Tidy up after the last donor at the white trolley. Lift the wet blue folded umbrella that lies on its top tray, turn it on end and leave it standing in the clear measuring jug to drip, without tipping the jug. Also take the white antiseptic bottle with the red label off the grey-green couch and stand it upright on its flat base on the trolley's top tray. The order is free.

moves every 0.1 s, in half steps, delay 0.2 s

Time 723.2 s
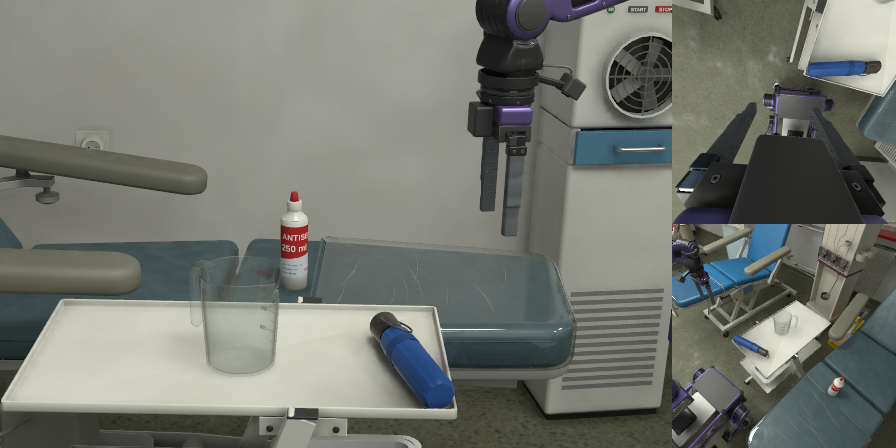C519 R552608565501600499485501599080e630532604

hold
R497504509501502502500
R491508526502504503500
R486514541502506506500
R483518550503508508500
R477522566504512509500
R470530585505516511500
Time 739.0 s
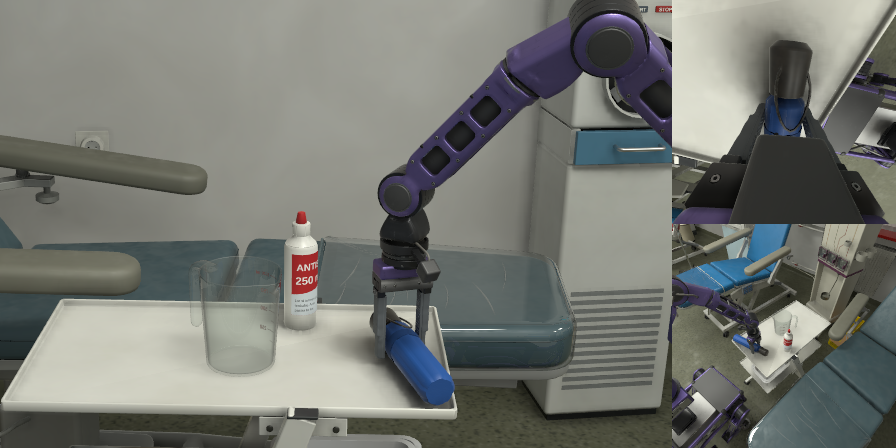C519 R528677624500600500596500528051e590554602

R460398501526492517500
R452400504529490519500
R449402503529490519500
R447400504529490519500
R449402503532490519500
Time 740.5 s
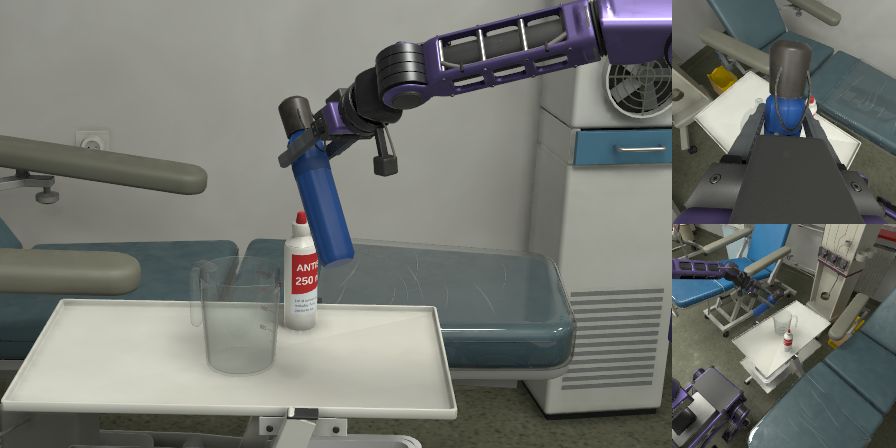C519 R487606626444553563579511561051e607552572

R458482499532488519500
R456484498532488519500
R455486497531490520500
R453488495529490519500
R456488496529490519500
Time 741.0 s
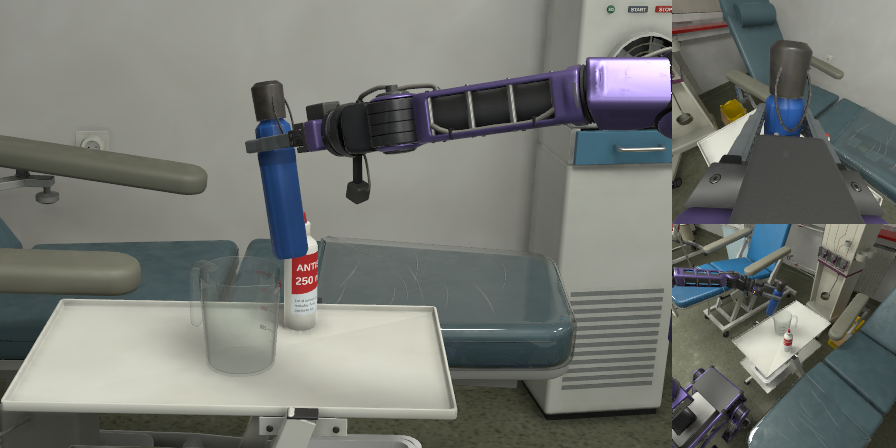C519 R476602626431525568571507570051e602571555

R463490498526492517500
R471494496521494513500
R482496498513496508500
R489498498508496504500
R496498501504498502500
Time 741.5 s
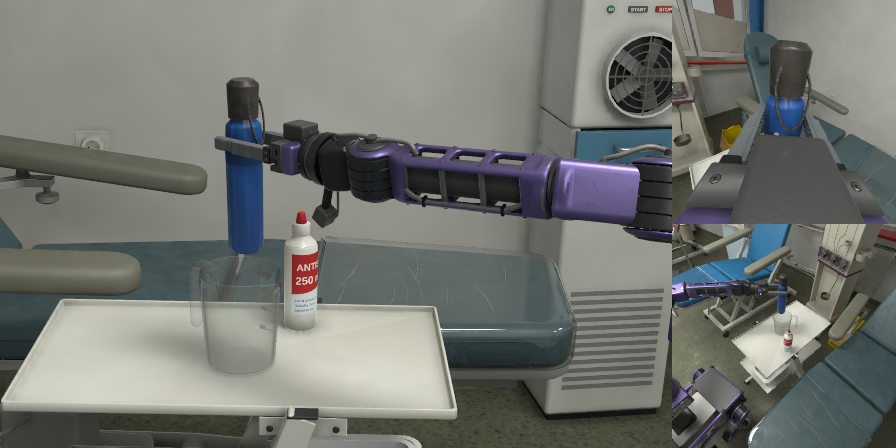C519 R466600625424501565565501576051e594596547

hold
hold
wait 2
R500518500
R501540502
R500566500
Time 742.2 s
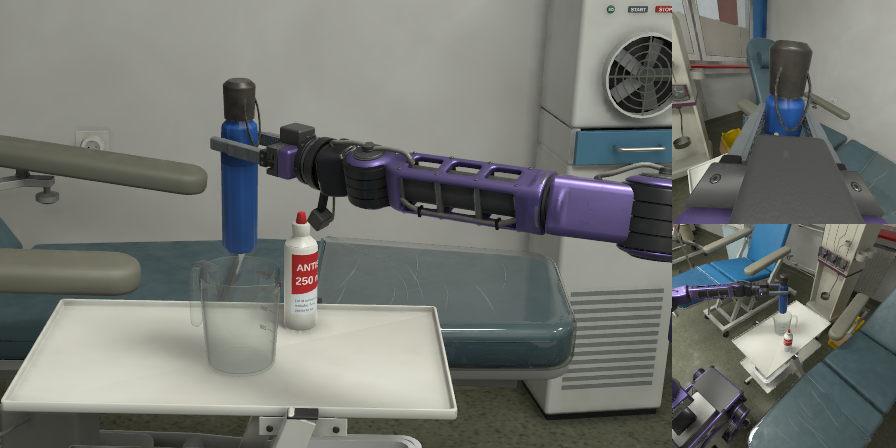C519 R466601625424500565565500576051e594600547

R500580500
R500590500
R501592502499500498500
R499592503
R499588503
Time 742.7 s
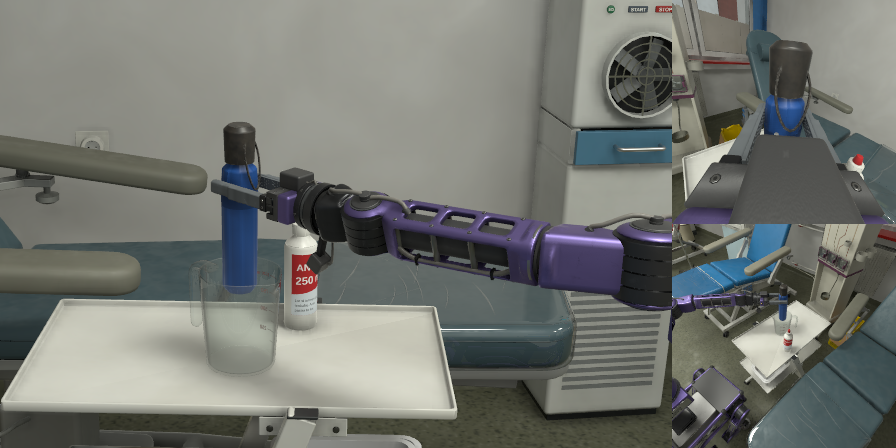C519 R466620625424499565565500576051e593618545

R501574502
R500556500
R500542500
R500532500
R500516500
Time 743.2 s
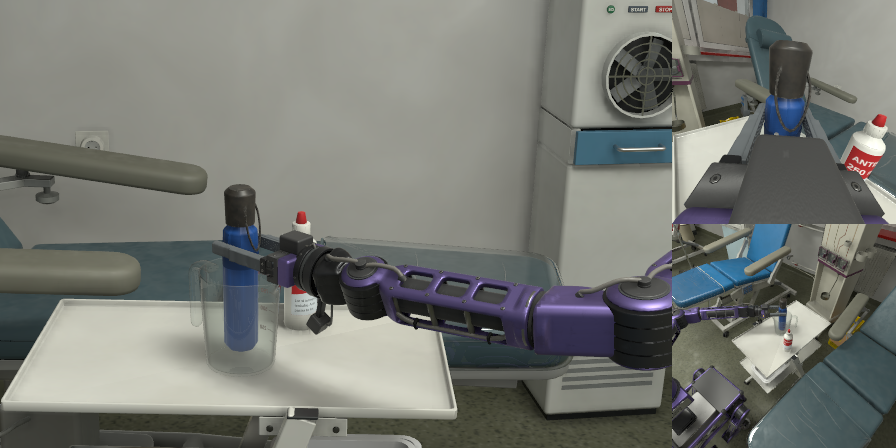C519 R466640626424500565565500576051e593633546

R500504500
hold
hold
R500502500499500498529
hold
hold
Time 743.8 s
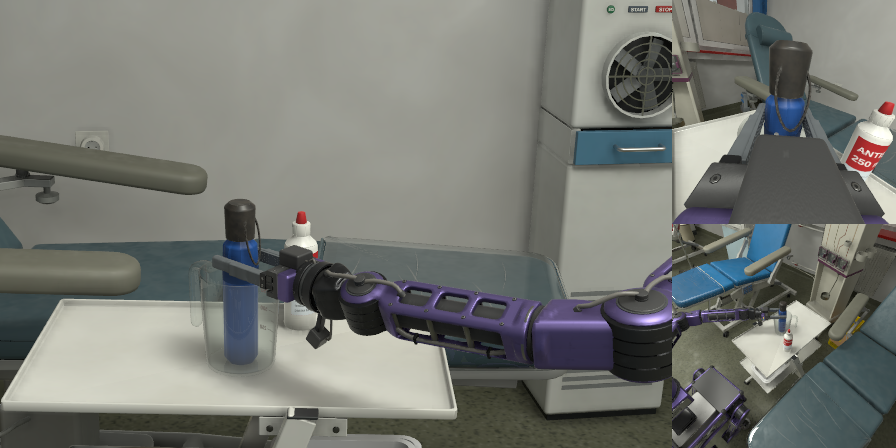C519 R466644626424501565565500576062e593635546

hold
hold
hold
R509496492
R526488478
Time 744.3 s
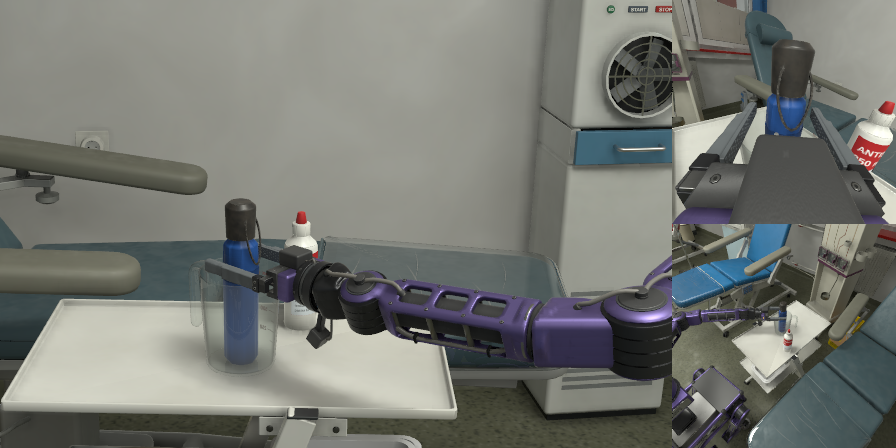C519 R466644626424501565565500576080e593634546

R544478461
R559472448e561470452
R566470444e566462451
R561470447
R550478459
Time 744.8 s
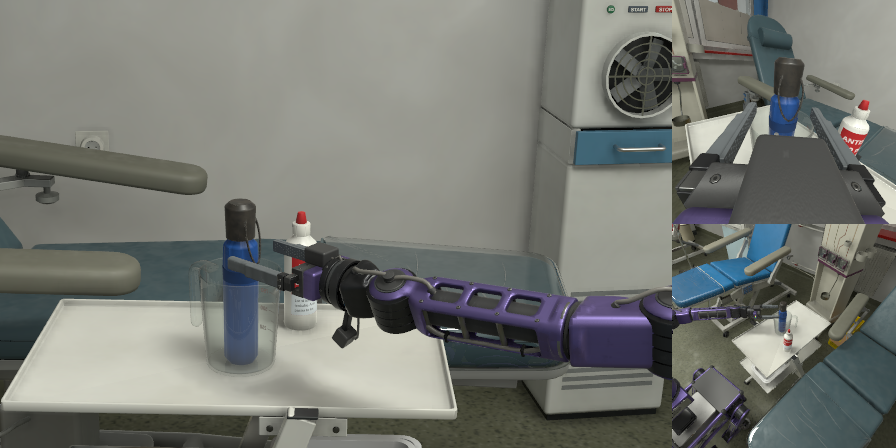C519 R478638615424501565565500576080e606628536

R534482472
R519492485
hold
R502500499
hold
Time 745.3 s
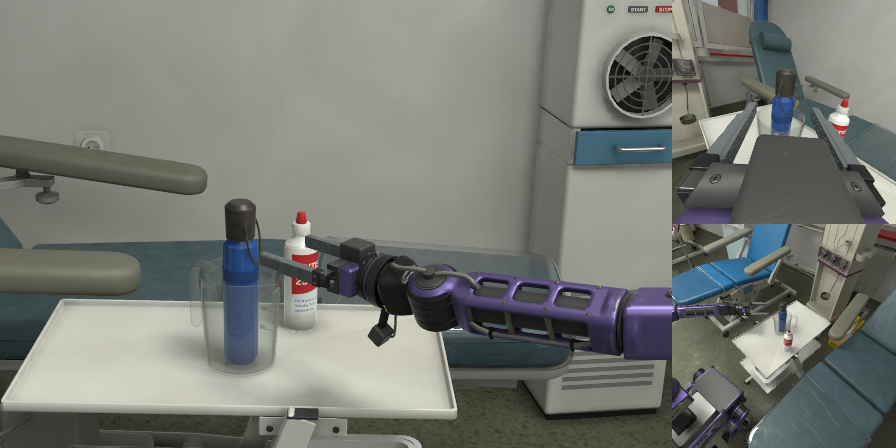C519 R487634608424501565565500576080e614624531

hold
hold
hold
hold
hold
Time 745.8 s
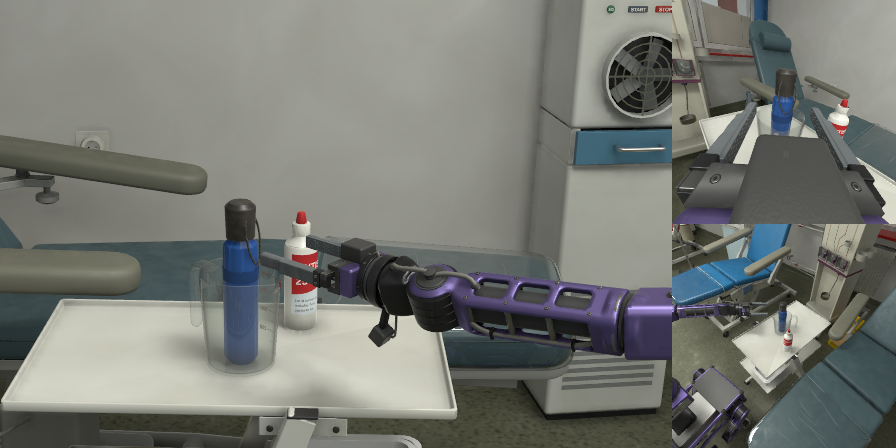C519 R487634608424501565565500576080e614624531

hold
hold
hold
hold
hold
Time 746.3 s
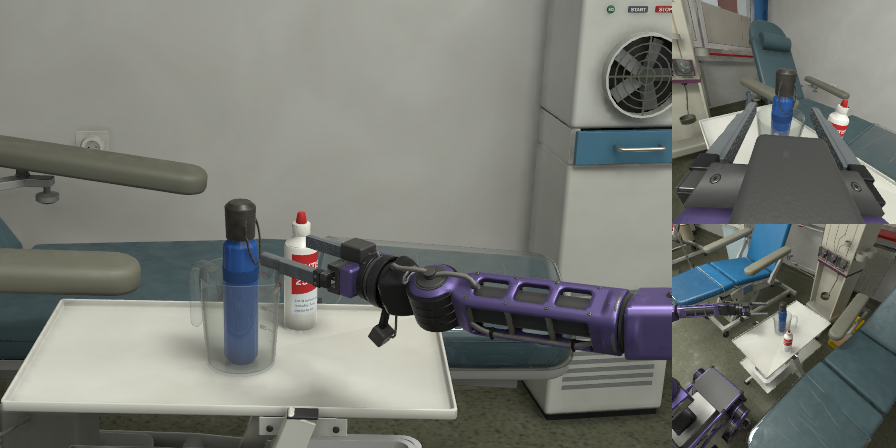C519 R487634608424501565565500576080e614624531

done
